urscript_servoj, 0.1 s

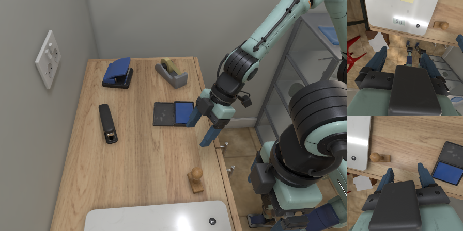R joints -18 25 -1 103 -36 28 18, 453 -55 101, 39 17 -90, 38 -92 0, 67. L joints -12 14 -4 79 -20 81 9, 394 222 246, 0 0 -100, 0 -100 0, 94. Torso joints 288. Camera 582 392 673, -8 -67 -74, -100 9 3
servoj([-0.3183, 0.4427, -0.0116, 1.8051, -0.6345, 0.4865, 0.3127]) # right
rq_move(73) # right
servoj([-0.2124, 0.2526, -0.0713, 1.3815, -0.3502, 1.4213, 0.1566]) # left
rq_move(0) # left
set_torso([0.288])

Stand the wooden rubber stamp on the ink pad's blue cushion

servoj([-0.4726, 0.5380, -0.0324, 1.6911, -0.6497, 0.6038, 0.4643]) # right
servoj([-0.2130, 0.2525, -0.0710, 1.3820, -0.3504, 1.4212, 0.1575]) # left
